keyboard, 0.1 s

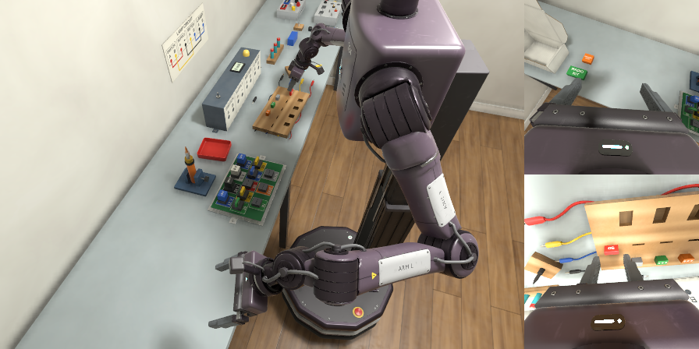R 111 983 1334, -28 95 12, -39 0 -92, 43. L -110 728 274, -75 66 2, 3 0 100, 110. Base. Camera 1051, -2 77 64, 100 3 0

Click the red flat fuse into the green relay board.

R> a1 s1
